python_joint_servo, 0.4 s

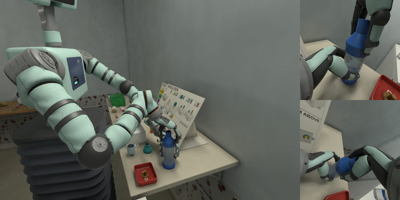R joints 33 33 -44 111 56 -127 124, 449 -175 1041, 0 0 -100, 88 -47 0, 47, tips 9 7 104, 18 67 105, 4 67 105. L joints 57 9 -87 57 -144 1 -84, 449 -173 965, -25 -78 -57, -95 31 0, 45, tips 10 -10 104, 18 -66 105, 4 -67 106. Torso joints 442. Base. Camera 311 -740 1403, 11 95 -30, 99 -13 -4
right.servo_j([0.569, 0.582, -0.761, 1.941, 0.970, -2.217, 2.171])
right.gripper.move(0.047)
right.move_thumb(0.009, 0.007, 0.104)
right.move_index(0.018, 0.067, 0.105)
right.move_middle(0.004, 0.067, 0.105)
left.servo_j([0.991, 0.157, -1.522, 0.999, -2.511, 0.009, -1.465])
left.gripper.move(0.045)
left.move_thumb(0.010, -0.010, 0.104)
left.move_index(0.018, -0.066, 0.105)
left.move_middle(0.004, -0.067, 0.106)
torso.move(0.442)
base.move(0.000, 0.000, 0.000)

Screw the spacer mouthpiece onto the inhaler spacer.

right.servo_j([0.569, 0.576, -0.756, 1.937, 0.976, -2.231, 2.182])
right.gripper.move(0.052)
right.move_thumb(0.008, 0.005, 0.104)
right.move_index(0.019, 0.070, 0.105)
right.move_middle(0.004, 0.069, 0.105)
left.servo_j([0.974, 0.153, -1.499, 0.995, -2.527, 0.020, -1.479])
left.gripper.move(0.030)
left.move_thumb(0.014, -0.038, 0.098)
left.move_index(0.017, -0.048, 0.102)
left.move_middle(0.004, -0.056, 0.103)
